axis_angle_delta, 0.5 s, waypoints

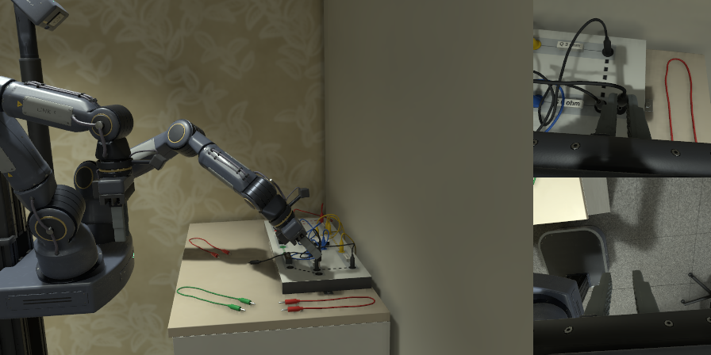R 246 -391 1065, 0 0 -100, -1 -100 0, 25. L 692 -120 897, 65 0 -76, 1 -100 0, 11. Base. Camera 462 -1405 1371, 8 98 -20, 100 -9 -3

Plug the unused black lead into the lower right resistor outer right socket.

right position: 0.0 0.0 0.0
left position: 0.0 0.0 -1.2; rotation: -0.09 0.24 -0.97 0.1; gripper: 0.0
